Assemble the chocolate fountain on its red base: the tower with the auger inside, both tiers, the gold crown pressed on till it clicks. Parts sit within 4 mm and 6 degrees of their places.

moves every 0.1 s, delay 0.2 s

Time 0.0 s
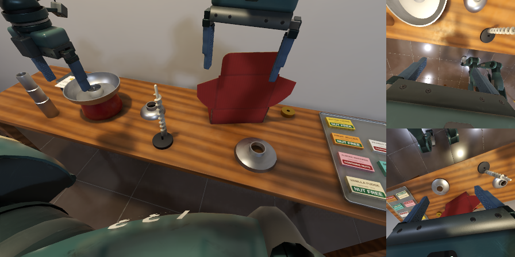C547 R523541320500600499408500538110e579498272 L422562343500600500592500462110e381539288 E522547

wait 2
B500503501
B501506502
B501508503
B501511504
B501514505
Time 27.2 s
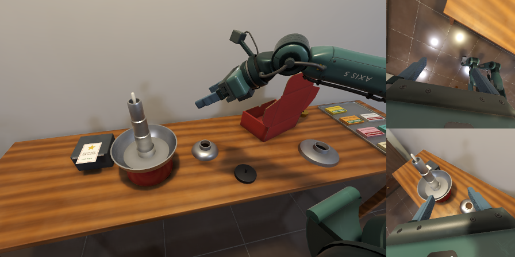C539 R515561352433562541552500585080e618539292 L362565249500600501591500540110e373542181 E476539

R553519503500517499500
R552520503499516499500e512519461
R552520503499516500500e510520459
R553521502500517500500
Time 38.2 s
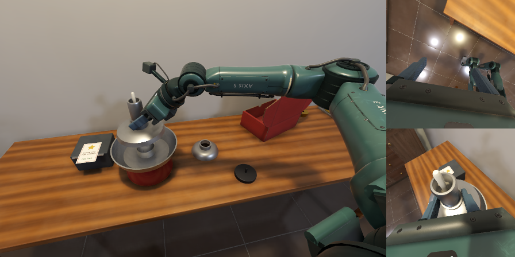C539 R460580348425565514518500598050e575539326 L362565249500600501591500540110e373542181 E476539

R500508500
hold
hold
R500502500500500500529
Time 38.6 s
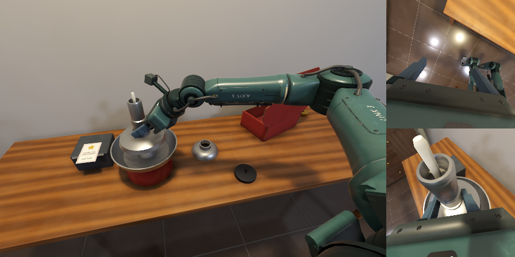C539 R460584348425564514518500598050e575541326 L362565249500600501592500540110e373542182 E476539

hold
hold
hold
hold
hold
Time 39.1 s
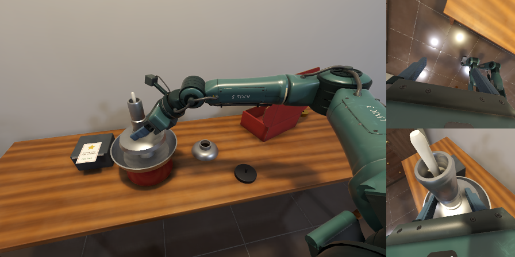C539 R461584348425564514518500598076e575542326 L362565249500600500591500540110e373542182 E476539

R501498500
R507493499
R515487497
R527479496
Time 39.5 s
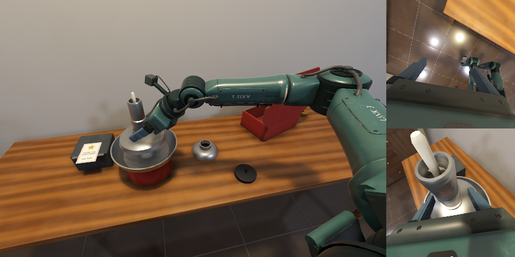C539 R461584348425564514518500598079e576541326 L362565249500600501591500540110e373542181 E476539

R536475496500501500495
R543490501500505499500e538494481
R547509506500509499500e538500478
R549521510499511499500e539507475
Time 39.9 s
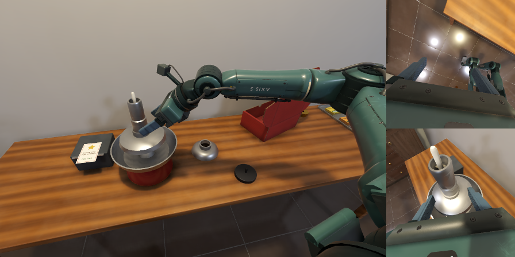C539 R474575346425564516520500598074e590538320 L362565249500600501591500540110e373542181 E476539

R550524511499513499500e536507473
R550524513499513499500
R548525514500513499500
R545529516500513499500
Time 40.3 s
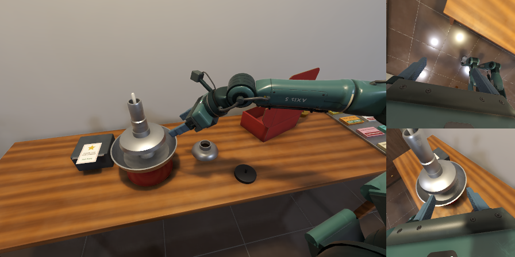C539 R495584350430565528537500593074e605541308 L362565249500600500592500540110e373542181 E476539

R541533516499512499500
R536536518499511499500
R530536518500509500500
R521529514500506500500
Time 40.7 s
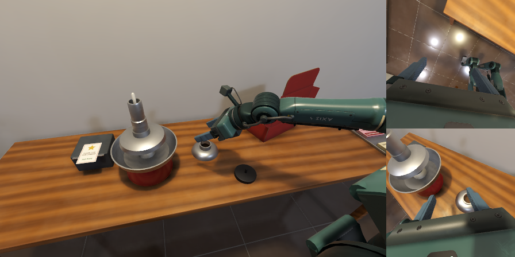C539 R514597357437567540553500585074e613544300 L362565249500600501591500540110e373542181 E476539

R514519509500504499500
R506509505
R501503501500501500500
R500500500
